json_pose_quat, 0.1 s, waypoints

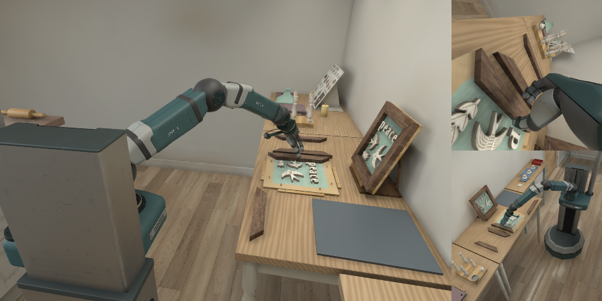R 643 -518 909, -7 -46 -88, 99 -16 0, 43, tips 15 17 125, 24 75 125, 6 75 125. Base. Camera -507 -383 1432, 89 15 -42, 17 -99 1
{"arm": {"position": [0.643, -0.518, 0.909], "rotation": [0.155, 0.738, 0.631, -0.183], "gripper": 0.043, "thumb": [0.015, 0.017, 0.125], "index": [0.024, 0.075, 0.125], "middle": [0.006, 0.075, 0.125]}, "base": [0.000, 0.000, 0.000]}

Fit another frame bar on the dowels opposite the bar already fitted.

{"arm": {"position": [0.625, -0.531, 0.924], "rotation": [0.150, 0.738, 0.632, -0.182], "gripper": 0.054, "thumb": [0.015, 0.011, 0.125], "index": [0.024, 0.082, 0.125], "middle": [0.006, 0.082, 0.125]}}
